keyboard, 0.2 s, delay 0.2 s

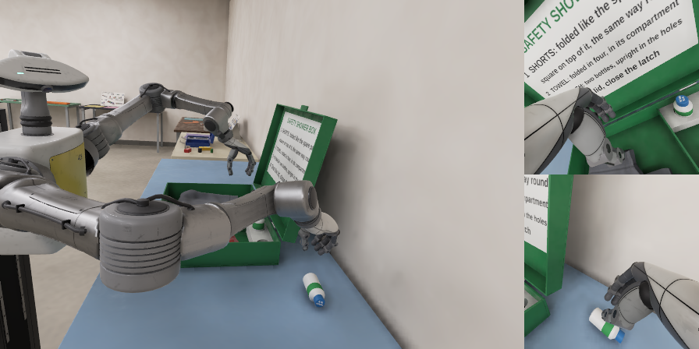R 165 393 759, -10 92 39, 92 -6 38, 15, tips 16 35 135, 25 66 135, 7 66 135, -12 67 131. L -63 333 1231, 1 100 0, -93 0 -35, 59, tips 12 -13 134, 25 -88 135, 7 -89 135, -11 -89 131. Base. Camera 557, 2 26 96, 100 -8 0

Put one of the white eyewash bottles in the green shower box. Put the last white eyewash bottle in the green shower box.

R> d5 f11 s3 i2 e2 j1 z8 thumb 0 -1 0 index 0 2 0 middle 0 2 0 ring 0 2 0 L> x1
